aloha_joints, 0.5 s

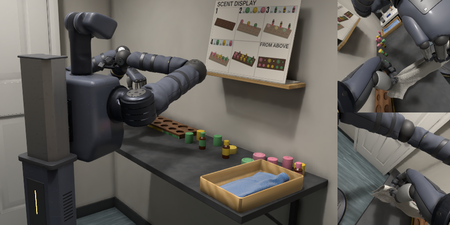R joints 104 9 -82 108 90 -62 28, 358 155 995, 1 0 -100, 23 97 0, 1, tips 17 43 122, 22 59 125, 4 59 125, -12 56 122, -27 57 109. L joints 89 39 -67 87 117 -89 -50, 508 118 995, 0 0 -100, 23 97 0, 1, tips 16 -42 123, 21 -59 126, 3 -57 125, -13 -52 121, -28 -54 109. Torso joints 572. Base. Camera -876 -916 1342, 83 51 -24, 52 -85 1
[1.551, 0.676, -1.173, 1.526, 2.050, -1.553, -0.868, 0.01, 0.016, -0.042, 0.123, 0.021, -0.059, 0.126, 0.003, -0.057, 0.125, -0.013, -0.052, 0.121, -0.028, -0.054, 0.109, 1.817, 0.153, -1.424, 1.891, 1.564, -1.084, 0.494, 0.01, 0.017, 0.043, 0.122, 0.022, 0.059, 0.125, 0.004, 0.059, 0.125, -0.012, 0.056, 0.122, -0.027, 0.057, 0.109, 0.572, 0.000, 0.000, 0.000]

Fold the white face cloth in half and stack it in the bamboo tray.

[1.574, 0.707, -1.190, 1.655, 2.051, -1.470, -0.720, 0.00, 0.017, -0.058, 0.116, 0.021, -0.047, 0.122, 0.004, -0.052, 0.123, -0.013, -0.052, 0.122, -0.028, -0.054, 0.109, 1.809, 0.222, -1.373, 2.003, 1.610, -1.113, 0.474, 0.00, 0.017, 0.057, 0.116, 0.021, 0.049, 0.121, 0.004, 0.057, 0.123, -0.012, 0.055, 0.122, -0.027, 0.057, 0.109, 0.572, 0.000, 0.000, 0.000]
